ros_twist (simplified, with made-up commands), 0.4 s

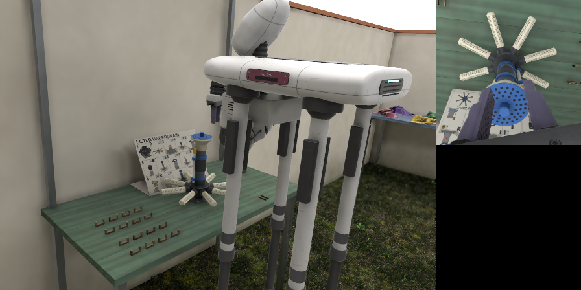R 501 -155 425, 1 0 -100, -32 95 0, 36. Base. Camera -528 948 744, 65 -71 -28, -73 -68 6

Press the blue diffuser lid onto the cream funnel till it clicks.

twist: {linear: {x: -0.076, y: 0.000, z: 0.012}, angular: {x: 0.00, y: 0.00, z: 0.00}}
gripper: {position: 0.036}
cmd_vel: {linear: {x: 0.000, y: 0.000}, angular: {z: 0.000}}
